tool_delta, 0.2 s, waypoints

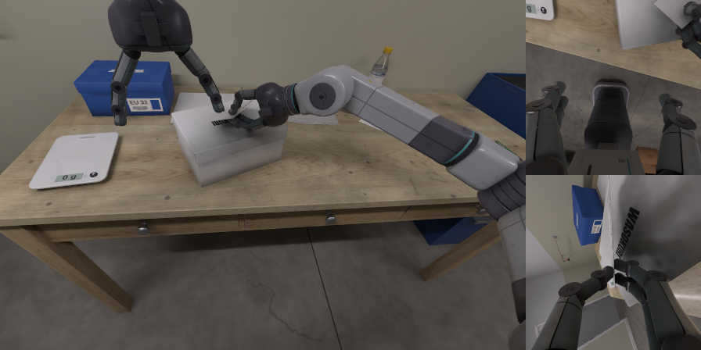R -46 291 495, -77 49 41, 43 87 -24, 0, tips 0 -6 145, 12 7 146, -12 7 146. L -133 191 330, 0 100 0, 95 0 32, 126, tips 0 75 145, 12 -74 147, -12 -74 147. Camera 468, 5 71 70, 100 -8 0

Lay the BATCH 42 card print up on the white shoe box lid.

R500510507490500499500t500508496i500494498m500493497 L500500500500500500500
